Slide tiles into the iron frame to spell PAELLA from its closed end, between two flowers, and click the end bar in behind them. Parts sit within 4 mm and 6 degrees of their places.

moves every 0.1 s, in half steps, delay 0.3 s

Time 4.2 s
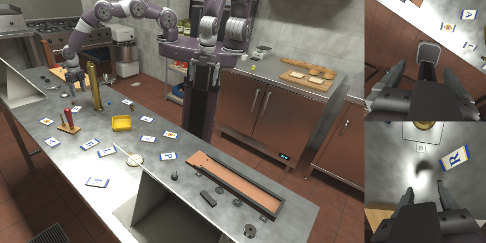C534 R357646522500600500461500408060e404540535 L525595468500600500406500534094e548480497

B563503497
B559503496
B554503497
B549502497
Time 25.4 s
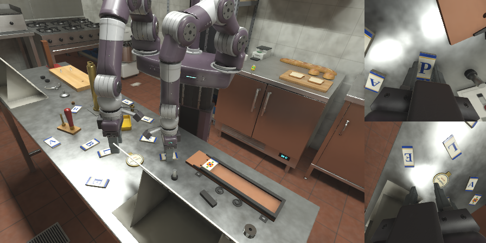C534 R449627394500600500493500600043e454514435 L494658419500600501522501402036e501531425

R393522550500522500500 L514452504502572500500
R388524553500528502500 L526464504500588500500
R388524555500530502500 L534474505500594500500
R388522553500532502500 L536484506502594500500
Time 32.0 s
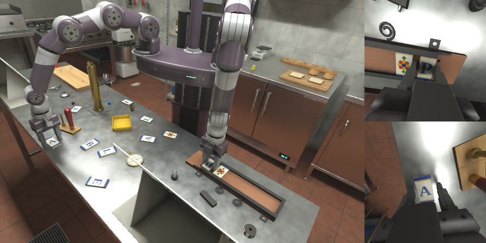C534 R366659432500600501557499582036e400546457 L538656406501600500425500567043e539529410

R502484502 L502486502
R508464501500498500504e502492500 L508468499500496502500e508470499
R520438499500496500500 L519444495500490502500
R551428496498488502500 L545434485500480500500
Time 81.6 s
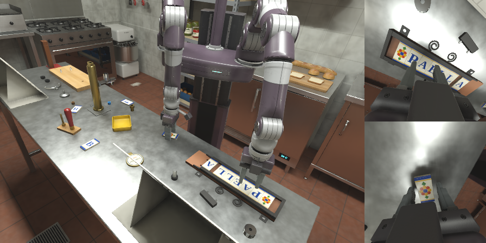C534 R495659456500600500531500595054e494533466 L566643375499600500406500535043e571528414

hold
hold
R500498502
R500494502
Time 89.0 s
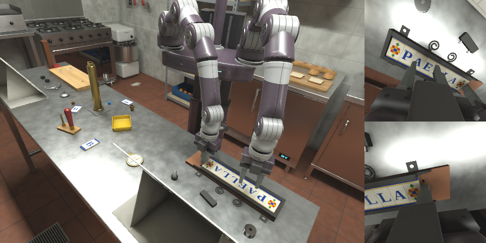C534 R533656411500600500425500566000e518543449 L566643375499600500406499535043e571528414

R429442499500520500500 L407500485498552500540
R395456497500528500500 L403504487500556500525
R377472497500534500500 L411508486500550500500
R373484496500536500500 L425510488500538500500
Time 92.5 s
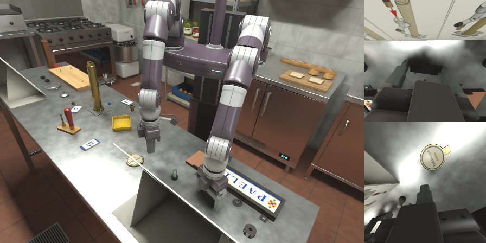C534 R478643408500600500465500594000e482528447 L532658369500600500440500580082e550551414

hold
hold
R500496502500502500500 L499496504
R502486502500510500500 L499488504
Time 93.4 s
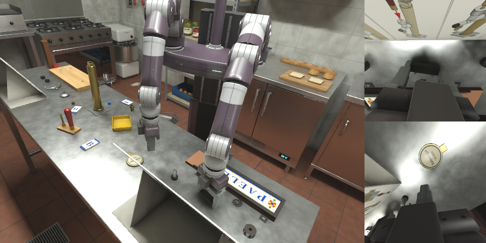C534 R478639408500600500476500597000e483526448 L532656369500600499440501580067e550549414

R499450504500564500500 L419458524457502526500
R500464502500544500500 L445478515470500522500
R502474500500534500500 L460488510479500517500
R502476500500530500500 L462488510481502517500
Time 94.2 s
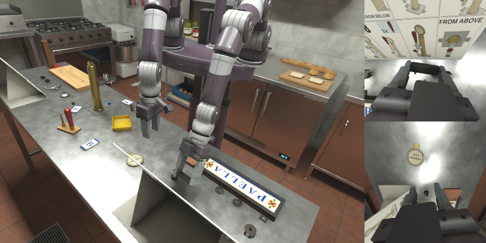C534 R478620409500600500553500585045e483510454 L510639374473586458437518576067e543529427

R502468502502532500500 L453478529473504530500
R502470502502526500500 L445474540470506538500
R502472502500520500500 L438466557462508551500
R500480502500514500500 L435458577460512560500
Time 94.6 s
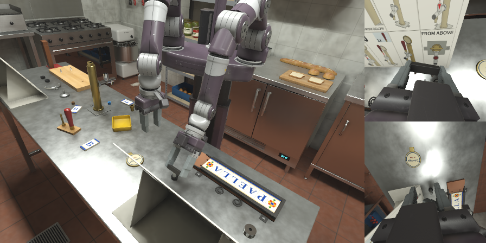C534 R479614409500600500571500570045e484506456 L501636379459572444435520573067e540530432

R499490504 L437454591463516565500
L445458592472518562500
Re500500498 L454464586479518553500e532582580
Re498498498 L467474568488516539500e532560566
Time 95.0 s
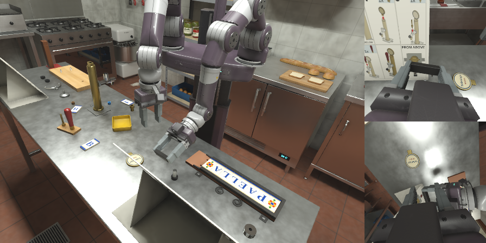C534 R479609409500600500580500560045e484503458 L488629391435536433433515573067e536539440

Re498498498 L482478550494512525500e509530532
L490488527498508514500e491510505
hold
hold
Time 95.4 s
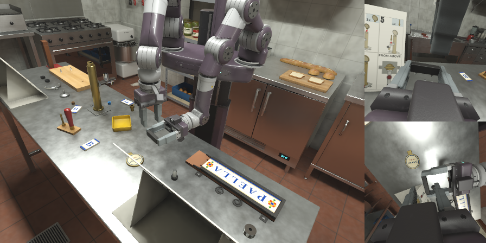C534 R479609410500600500580500560045e484503458 L479622407421503438438502579067e538554453

hold
hold
hold
hold
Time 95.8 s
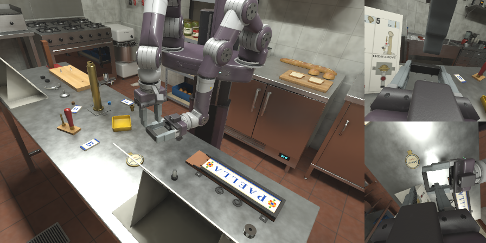C534 R478609409500600500580499560045e484502458 L478622409420500440440500580067e537555453

R504498503 L502498500
hold
hold
R502506500500500502489
R504516501
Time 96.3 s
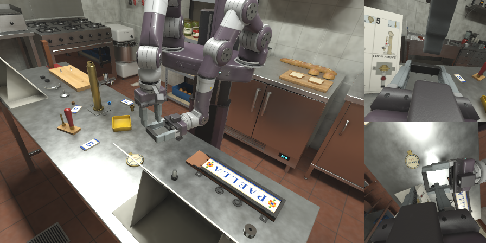C534 R479609410500600500580499560045e484502458 L478622409420500440440500580067e537555453

R506530501498500500500
R506540501
R504540501
R502532502
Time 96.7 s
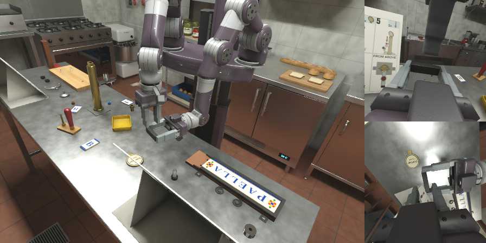C534 R479611409500600500580500560034e484505456 L478622409420500440440500580067e537555453

R502520502
R502512502500500500474 L502498502
hold
hold
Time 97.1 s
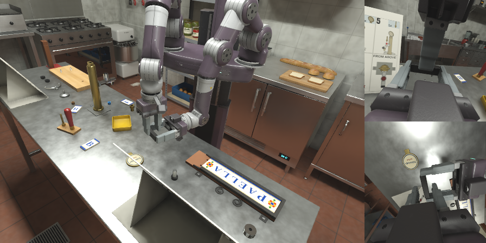C534 R480619409500600500580500560034e484509454 L478622409420500440440500580067e537555453

hold
L500498502500500500519
R500498502498500500494
hold
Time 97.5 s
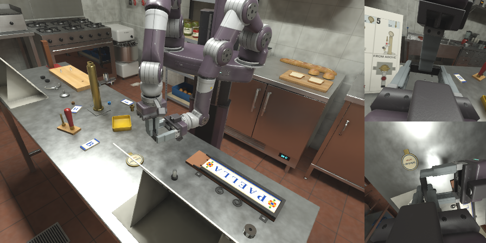C534 R480621409500600500580500560013e484510453 L478622409420500440440500580067e537555453

R502498502
L504498503
L513498508
R502496502 L522498516
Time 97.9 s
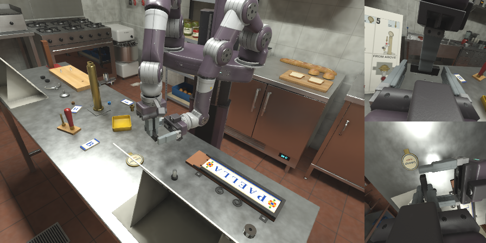C534 R480621409500600499580500560013e484510453 L478622409420500440440500580086e537555453

R502490502 L532500525e496496499
R502484502e501494504 L542498527500498498500e493490493
R500480502e502494511 L560500506506490491500e497478479
R500476502e498498510 L577502476511482483500e508462465
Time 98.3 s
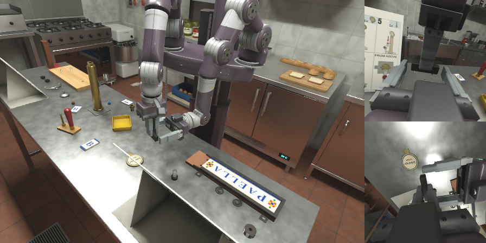C534 R480621409500600499580500560013e484509454 L481622411420500440440500580086e537554453

R502466500 L596502455520474475500
R506466503502498502500 L612508445529470470500
R523486506502484502500 L620510448538466468500
R541512509500468500500 L619508454544464468500
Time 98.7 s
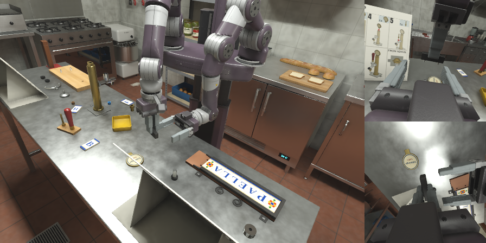C534 R479617409500600499580500560013e484508455 L492622411424508436435501576086e537550450

R555530511500452498500 L617508462547464471500
R559534511500442498500 L616510470551464474500
R563536510500432500500 L613508478552462476500
R563538510498426500500 L612508483552462478500
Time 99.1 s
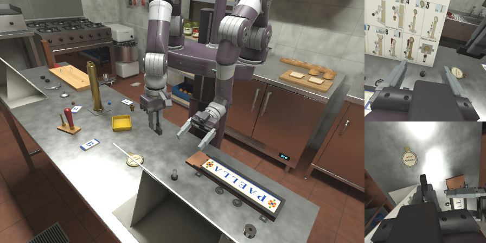C534 R484615410499600500573501569013e487506456 L515624401445540427420500560086e546533442

R563538512500424498500 L613506490554462480500
R561536512500424498500 L614504494555462483500
R561536512500422498500 L617502501555460485500
R559534511500422498500 L616500506553462488500
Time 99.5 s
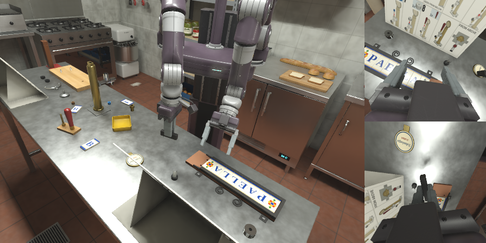C534 R499624412499600500526500597013e496513454 L542627395475576440406496534086e560513435

R549528510500438498500 L596498509544470493500
R537522510500454498500 L571498509531478495500
R529516507498464498500 L559498509525484496500
R527516506498466500500 L558496507523484496500
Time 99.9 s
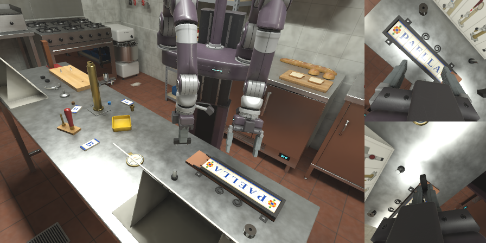C534 R511632414499600500471499596013e504519453 L566627395495595469400497507086e572506431

R527516506500470500500 L552494502521486497500
R525514508500474500500 L544494503514490500500
R523510508500478500500 L538496506510492500500
R521512507500480500500 L533498509510492500500
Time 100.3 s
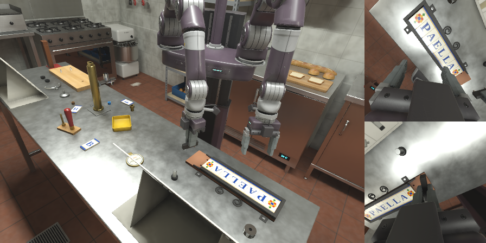C534 R517636414500600500449500586013e508521452 L577627396500599484400499496086e577504426

R519512505500482498500 L529498507510492500500
R519512505500482498500 L528498504508494499500
R519510505500484500500 L527498506508496499500
R517508505498486500500 L523498506506496501500
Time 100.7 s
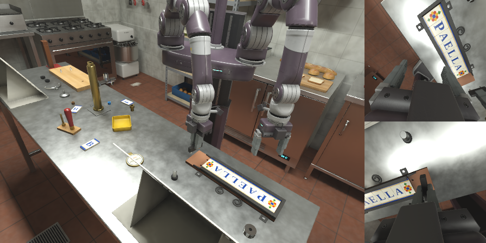C534 R523639415499600500433499574013e512525452 L586627397500600495401499489086e584505424

R511504506 L514498504
hold
hold
hold
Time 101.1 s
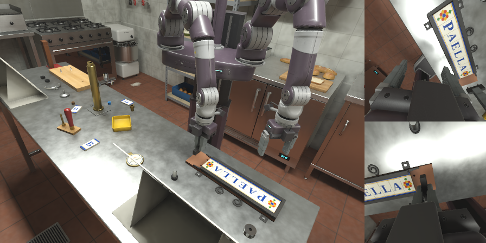C534 R527642416500600500426500567013e514527452 L591627397500600500401500486086e587505424

hold
hold
R498498502
L497498504
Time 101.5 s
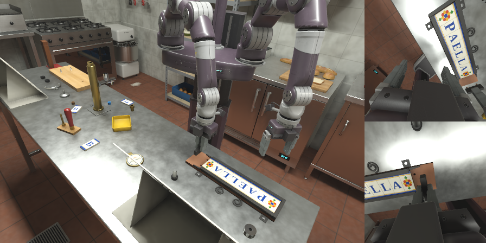C534 R528642416500600500425500566013e514527452 L592627398500600500401500485086e588505424

hold
hold
hold
R505500497
R512506490
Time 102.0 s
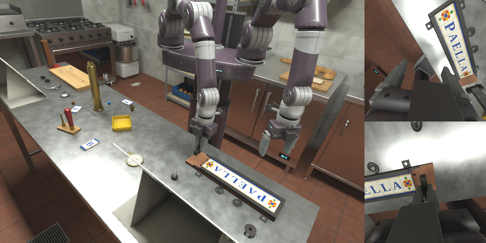C534 R527642416500600500425500566013e514527452 L591627398500600500401500485086e587505424

R519514483
R524522479500500500500
R519526485
R511526492
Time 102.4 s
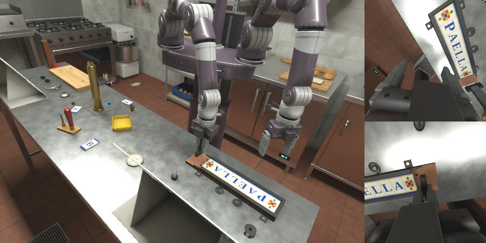C534 R529643414500600500425500567013e515528452 L591627398500600500401500485086e587505424

R504520499
R500512502
R498506502
R498504502
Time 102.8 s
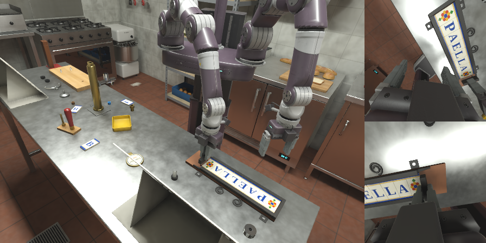C534 R533649411500600500425500566013e517536450 L591627398500600500401500485086e587505424

R499504504
R497508504
R498508502
R498506502
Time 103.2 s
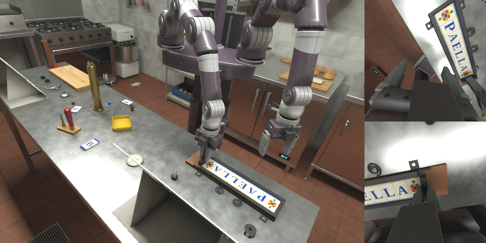C534 R533651411500600500425500566013e517538450 L591627398500600500401500485086e587505424

R498506502500500500500
R498510502
R498514502
R498518502
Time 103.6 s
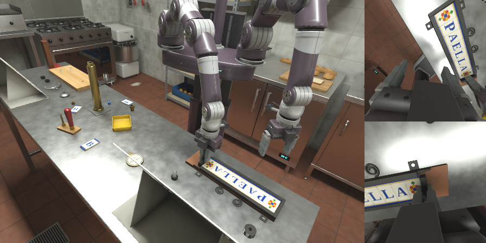C534 R533652411500600500425500566013e517539450 L591627398500600500401500485086e587505424

R498520502
R498522502
hold
hold
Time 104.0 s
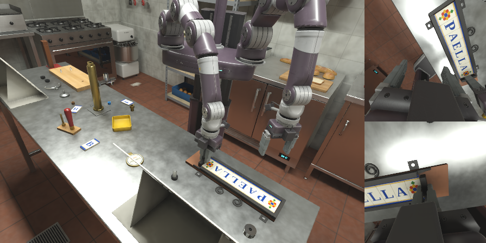C534 R533652411500600500425500567013e517540450 L591627398500600500401500485086e587505424

R498512502
R498502502
R498498502
R498496502
hold
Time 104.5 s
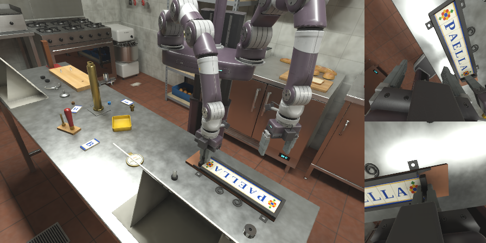C534 R533652411500600500425500567013e517540450 L591627398500600500401500485086e587506424

R498494500
hold
hold
hold
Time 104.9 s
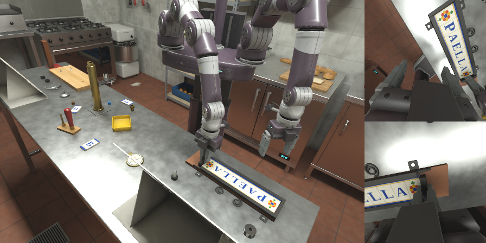C534 R533652411500600500425500567013e517540450 L591627398500600500401500485086e587505424

R498496500500500500515
hold
R500490502
R499478504
R496454512
R492436523500500500540
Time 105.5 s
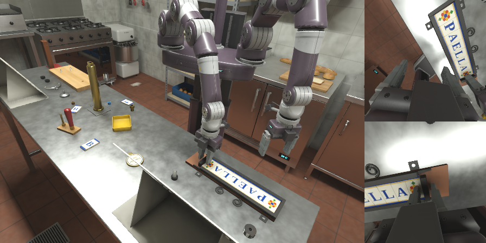C534 R533652411500600500425500567028e517539450 L591627398500600500401500485086e587505424

R484420540500500500540
R477416553502500500536
R477422555502500500500
R480436547
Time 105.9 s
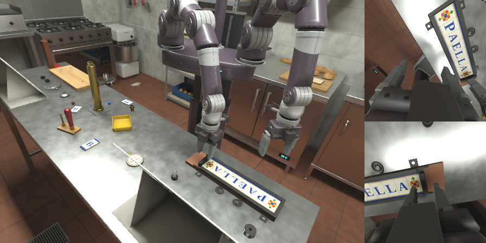C534 R532644412500600500425500567058e517531451 L591627398500600500401500485086e587505424

R486456534
R490474523
R496486512
hold
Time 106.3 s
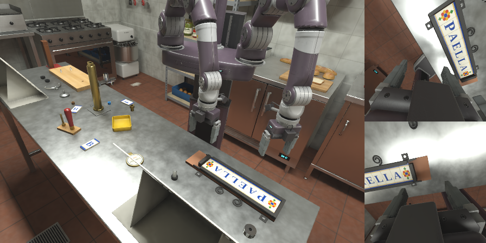C534 R528628422500600499425501567094e514513458 L591627398500600500401500485086e587505424

hold
hold
hold
hold
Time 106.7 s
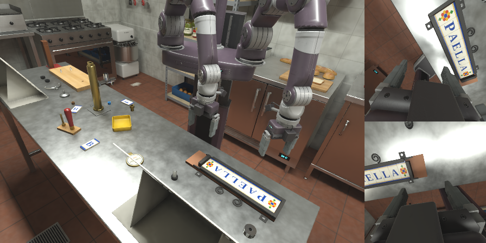C534 R527625425500600500425500567094e513510460 L591627398500600500401500485086e587505424

hold
hold
hold
hold
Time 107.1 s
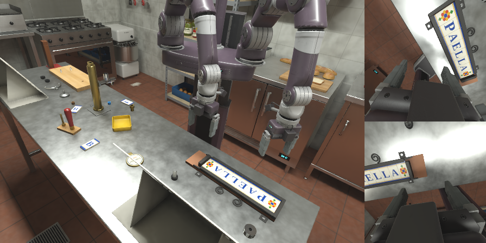C534 R527625425500600500425500567094e513510460 L591627398500600500401500485086e587505424

hold
hold
hold
hold
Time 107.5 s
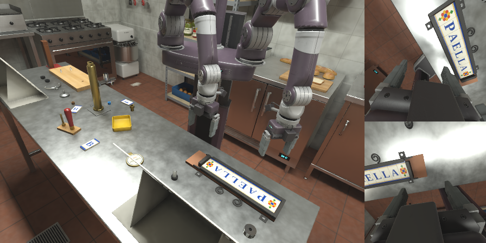C534 R527625425500600500425500567094e513510460 L591627398500600500401500485086e587505424

done
